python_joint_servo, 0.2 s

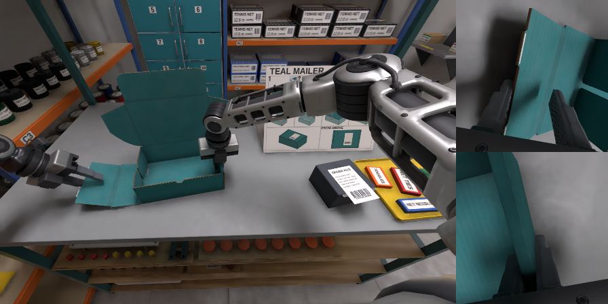R joints 89 20 -115 79 85 -62 66, 517 -96 35, 14 -1 -99, -6 -100 0, 9. L joints 53 48 -54 67 94 -72 6, 540 286 50, 14 -50 -86, -5 -87 50, 41. Torso joints 473. Base. Head -15 45. Camera 119 -21 498, 68 -18 -71, -26 -97 0
right.servo_j([1.548, 0.351, -1.999, 1.387, 1.488, -1.079, 1.147])
right.gripper.move(0.009)
left.servo_j([0.922, 0.835, -0.950, 1.166, 1.643, -1.262, 0.107])
left.gripper.move(0.041)
torso.move(0.473)
base.move(0.000, 0.000, 0.000)
head.move(-0.260, 0.784)

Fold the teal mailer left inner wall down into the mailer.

right.servo_j([1.546, 0.363, -2.001, 1.396, 1.483, -1.072, 1.145])
right.gripper.move(0.000)
left.servo_j([0.947, 0.830, -0.974, 1.174, 1.667, -1.272, 0.126])
torso.move(0.474)
